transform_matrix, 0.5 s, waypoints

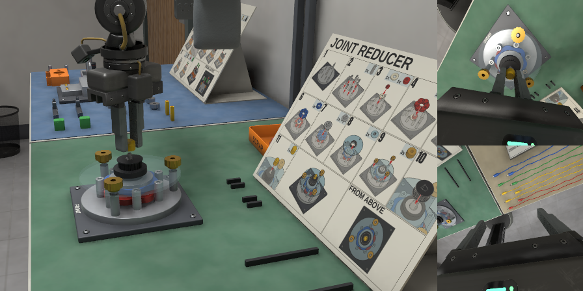R 517 -351 370, 0 0 -100, 0 -100 0, 110. L 460 155 117, 0 0 -100, 77 64 0, 19. Base. Camera 481 -652 398, 14 93 -34, 99 -15 1
right matrix: 1.000 0.000 -0.001 0.517 0.000 -1.000 0.001 -0.351 -0.001 -0.001 -1.000 0.370; gripper: 0.110
left matrix: -0.637 0.771 -0.002 0.460 0.771 0.637 0.004 0.155 0.004 0.001 -1.000 0.117; gripper: 0.019
base: 0.000 0.000 0.000

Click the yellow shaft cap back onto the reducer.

right matrix: 1.000 0.000 -0.001 0.517 0.000 -1.000 0.000 -0.350 -0.001 0.000 -1.000 0.370
left matrix: -0.637 0.770 -0.001 0.459 0.770 0.637 0.002 0.155 0.002 0.000 -1.000 0.111; gripper: 0.000
